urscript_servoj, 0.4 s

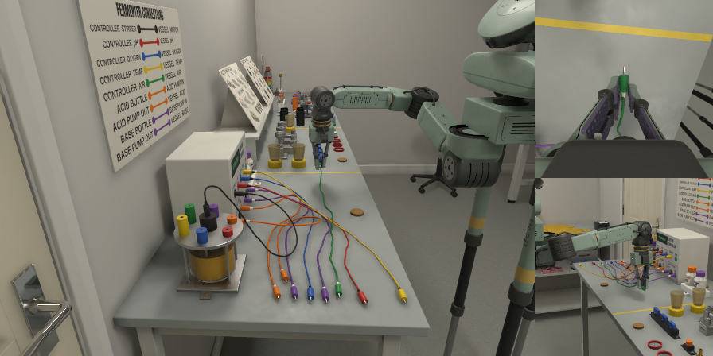R joints 89 108 -80 105 103 -97 103, 617 -290 77, 0 -12 -99, -100 -8 0, 13. Torso joints 595. Base. Camera 692 969 528, 9 -92 -37, -100 -8 -4
servoj([1.5568, 1.8784, -1.3929, 1.8302, 1.8016, -1.6879, 1.7979])
rq_move(228)
set_torso([0.595])
set_base([0.000, 0.000, 0.0000])

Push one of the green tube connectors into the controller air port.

servoj([1.3653, 1.8724, -1.3384, 1.6700, 1.8106, -1.7339, 1.2562])
rq_move(255)
set_torso([0.594])
set_base([0.000, 0.000, 0.0002])
